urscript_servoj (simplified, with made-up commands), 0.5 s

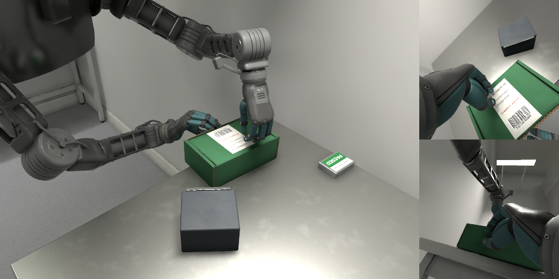R joints 44 3 -103 77 -72 -91 123, 499 131 40, 95 23 -20, 23 -12 97, 14, tips 15 32 124, 21 61 125, 4 61 125, -12 62 121. L joints 60 16 -47 75 51 -90 4, 619 74 106, -25 15 -96, -76 58 29, 13, tips 15 -33 124, 21 -61 125, 4 -61 126, -12 -62 122. Torso joints 334. Camera 882 -613 630, -38 70 -60, 88 48 0
right: servoj([0.7624, 0.0590, -1.7919, 1.3512, -1.2502, -1.5799, 2.1403])
right: rq_move(218)
right: set_thumb([0.015, 0.032, 0.124])
right: set_index([0.021, 0.061, 0.125])
right: set_middle([0.004, 0.061, 0.125])
right: set_ring([-0.012, 0.062, 0.121])
left: servoj([1.0433, 0.2826, -0.8119, 1.3165, 0.8946, -1.5780, 0.0678])
left: rq_move(221)
left: set_thumb([0.015, -0.033, 0.124])
left: set_index([0.021, -0.061, 0.125])
left: set_middle([0.004, -0.061, 0.126])
left: set_ring([-0.012, -0.062, 0.122])
set_torso([0.334])

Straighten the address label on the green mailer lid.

right: servoj([0.7780, 0.0769, -1.7742, 1.3314, -1.2405, -1.5461, 2.1721])
right: set_ring([-0.012, 0.063, 0.122])
left: servoj([1.0425, 0.2827, -0.8121, 1.3155, 0.8949, -1.5770, 0.0645])
left: rq_move(220)
left: set_ring([-0.012, -0.061, 0.122])
